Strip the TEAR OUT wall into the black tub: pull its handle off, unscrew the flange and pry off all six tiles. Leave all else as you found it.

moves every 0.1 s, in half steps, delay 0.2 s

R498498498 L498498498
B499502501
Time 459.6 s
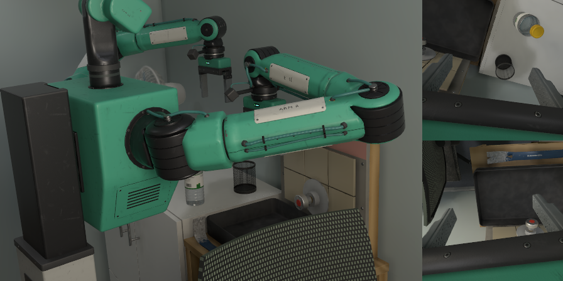C517 R528616601500600500442500581110e573575521 L500604699500600500441500581110e413561732

B496509503
B491519506
B487528509
B483536512
B479544514
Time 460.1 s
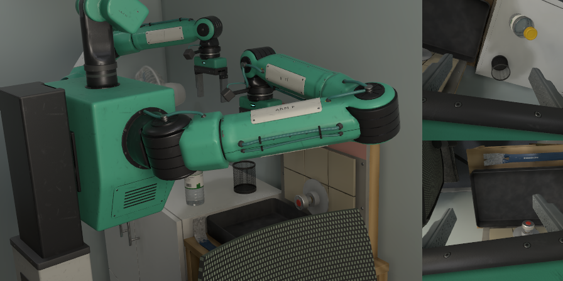C517 R522616606499600500441500580110e568575527 L492604703499600500440499580110e403561736

B476551516
B474556518
B472559520
B470562521
B469564522
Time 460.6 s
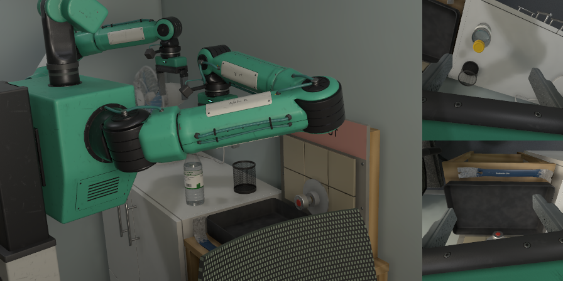C517 R493616626500600500436500577110e544575550 L457604721500600500435500576110e368561748

B469564521
B470562521
B472559520
B474555518
B476550516
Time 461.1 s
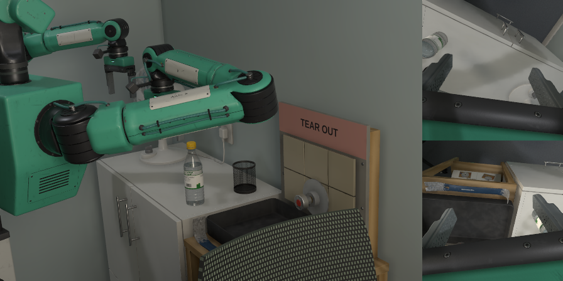C517 R456616648500600500430500571110e513575576 L413604740500600500430500571110e322561760

R502500496 B479543514
B484535512
B488527509
B492518506
B496508503
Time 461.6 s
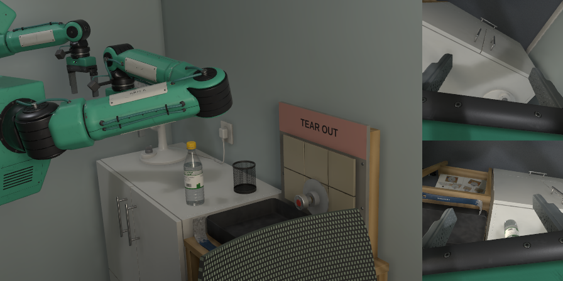C517 R432616660500600500427500568110e493575591 L384604751500600500426500568110e293561765

hold
hold
hold
hold
hold
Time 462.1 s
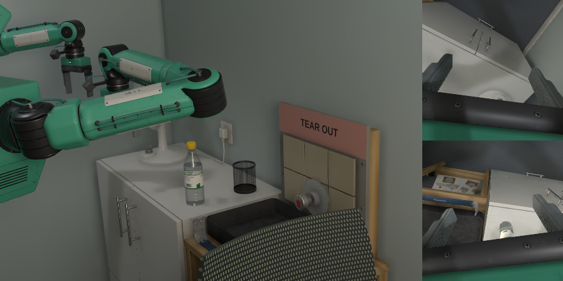C517 R431616661500600500426500568110e491575592 L382604751499600500426500567110e290561766

hold
hold
hold
R504500494502504502500
R510504493506510504500
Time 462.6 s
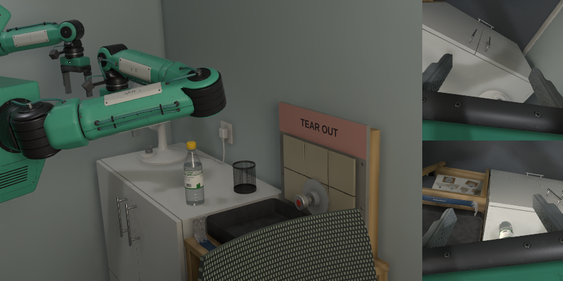C517 R430616661500600500426500568110e490575592 L382604751500600500426500567110e290561766

R523508487512520509500
R537512482515528515500
R551518475521538521500
R563522473527546525500
R571524474531550528500
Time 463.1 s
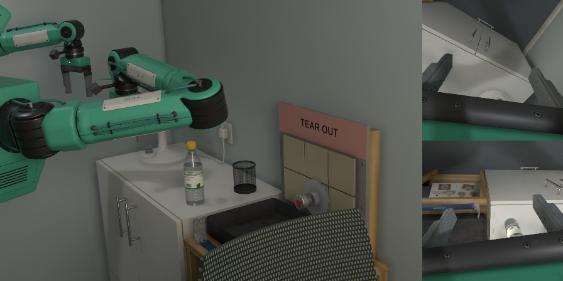C517 R438619658491599512442485580110e491582573 L382604751500600500426500567110e290561766

R577524476533552528500
R583526480534556530500
R589528483536558532500
R595528485536560532500
R597530487538560532500
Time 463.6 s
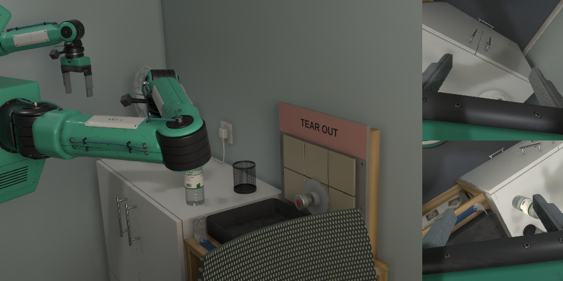C517 R459626652481585548494450586110e476591533 L382604751500600500426500567110e290561766

R599532491538560530500
R600534495538562530500
R598534499538562532500
R598536501538560532500
R596540503538560530500
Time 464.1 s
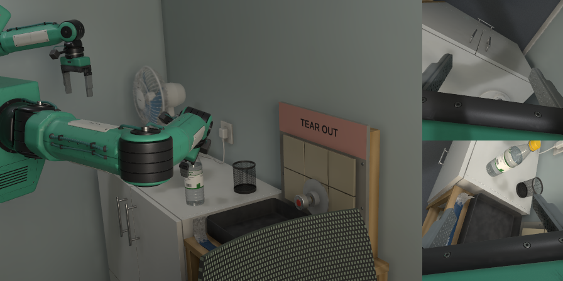C517 R486636648497559581551431552110e462589515 L382604751500600500426500567110e290561766

R592540505537560528500
R576534506533550526500
R558528507527540519500
R554526507525538517500
R566536507531546522500
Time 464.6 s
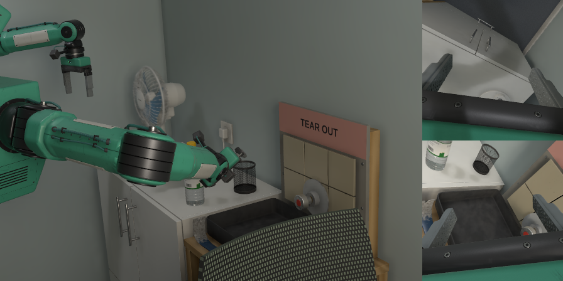C517 R508645649528534590579439499110e464590518 L382604751500600500426500567110e290561766

R580546508539554524500
R586550509545558524500
R584552508545560524500
R578552510547560522500e542572580
R572552510547556519500
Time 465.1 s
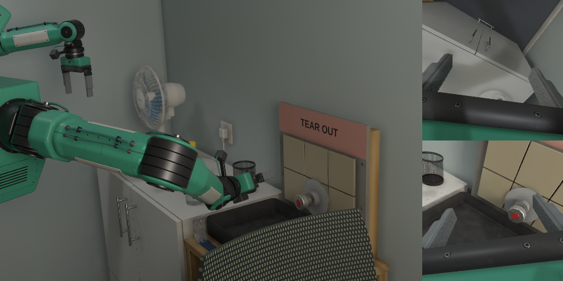C517 R528657650563514576575465444110e474599531 L382604751500600500426500567110e290561766

R560546509541548514500
R546534508534538510500
R528522507524526507500
R516510505514516503500
R506502502506508500500
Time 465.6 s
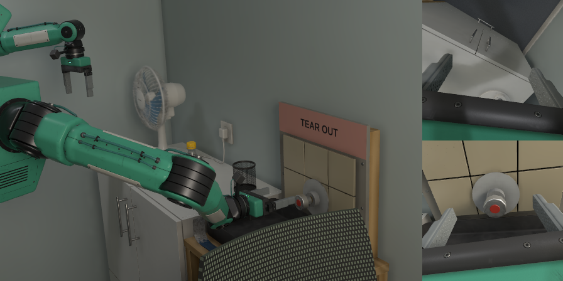C517 R543668651587501549549497413110e481615548 L382604751500600500426500567110e290561766

hold
hold
hold
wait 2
R496494502
hold
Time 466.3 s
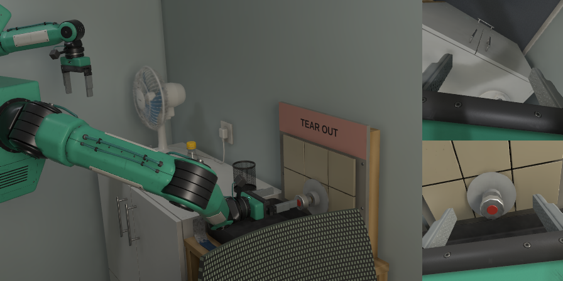C517 R544669651589500546546500411110e481617550 L382604751500600500426500567110e290561766

hold
hold
R504504504500500500473
R513514511
R527526521500498500500
R541532528
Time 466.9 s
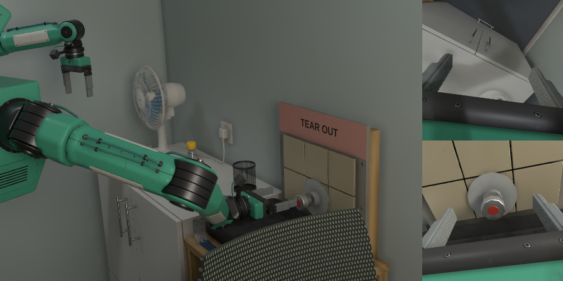C517 R545669652589500546546500411098e481618551 L382604751500600500426500567110e290561766

R550530535500498500500
R554522535500498500500e509520553
R550512531
R541504524
R527500515
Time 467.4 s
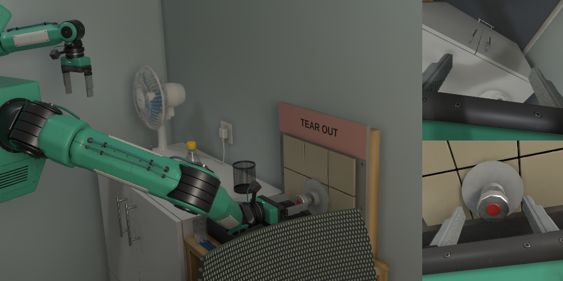C517 R558677660588500548548500412083e483624563 L382604751500600500426500567110e290561766

R516498509
R506498504
hold
hold
R498496498500500500460
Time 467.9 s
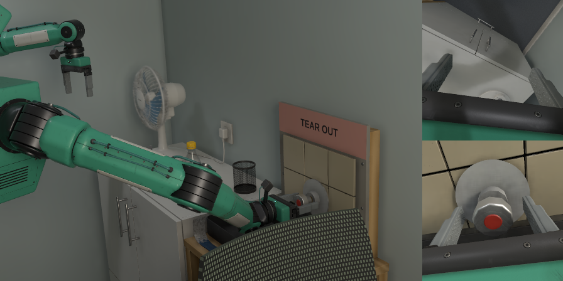C517 R563678663588500548548499412083e484625566 L382604751500600500426500567110e290561766

R498496498500500500460
R498496500500500500460
R498498500500500500460
R498498500500500500490
R498498500500500500490
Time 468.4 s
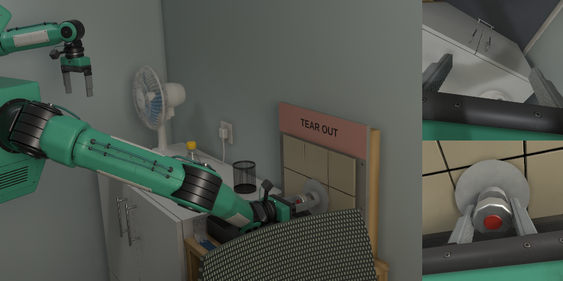C517 R563678663588500548548500412048e484625566 L382604751500600500426500567110e290561766

R498498500500500500490
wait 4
R492498496
R486498491
R477498487
R467498482
R461496478
R465496480
R479498487
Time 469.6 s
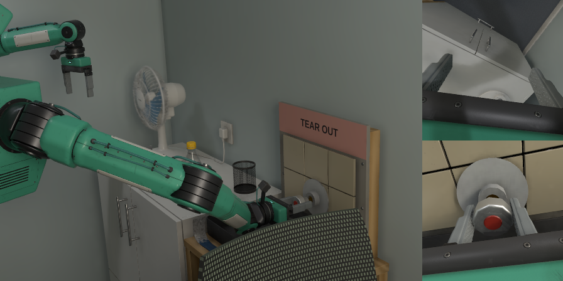C517 R559678661588500548548500412048e483624562 L382604751500600500426500567110e290561766

hold
hold
hold
hold
hold
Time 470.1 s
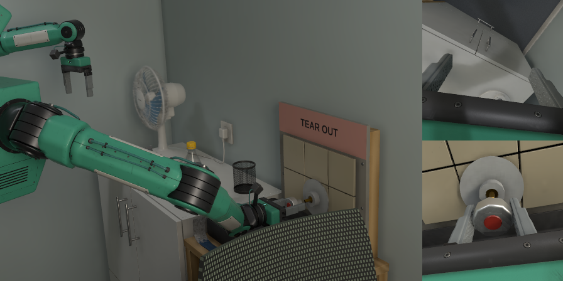C517 R556678659588500548548500412048e483624560 L382604751500600500426500567110e290561766

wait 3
R484500501493500512500
R468502504487500525500
R449506509478500539500
R437512515471498549500e510456493
R431516520469498556500e514454505
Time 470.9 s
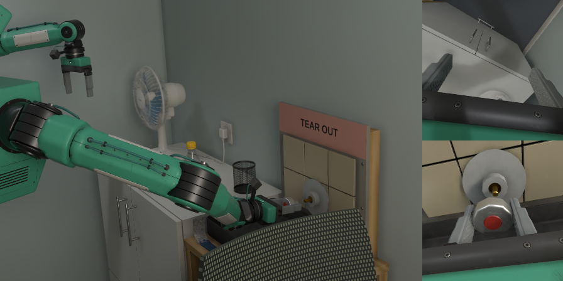C517 R550679660587519546547500412048e483619557 L382604751500600500426500567110e290561766

R431518524469498558500e517458523
R432522528467500558500
R432522530467500558500
R432524530467498558500
R434526531467498558500
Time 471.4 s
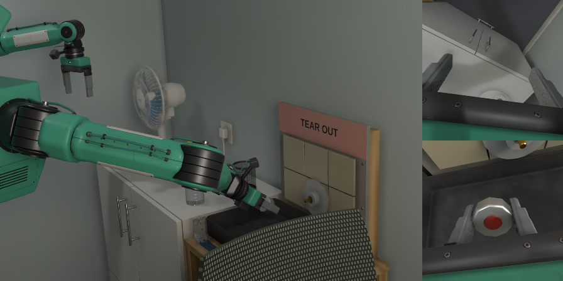C517 R533685667563570534548500412048e487609563 L382604751500600500426500567110e290561766

R434532533467500558500
R434540531467500556500
R443552527471500553500
R451560521476500545500
R465562512482500533500
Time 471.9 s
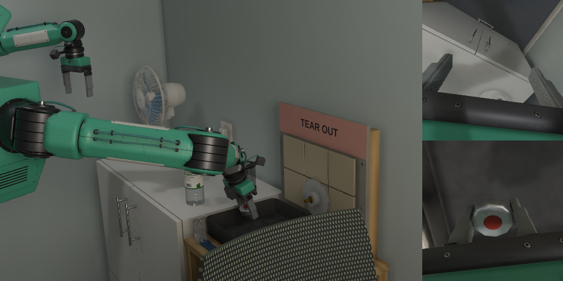C517 R518695675519598510548500412048e490609583 L382604751500600500426500567110e290561766

R478554505489500521500
R490540499493500512500
R494524500
R498510498498500502500
R498502498500500500520
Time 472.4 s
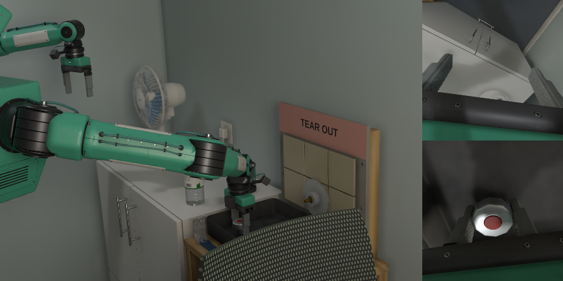C517 R513708677500600500548500412048e488616594 L382604751500600500426500567110e290561766

hold
hold
hold
hold
hold
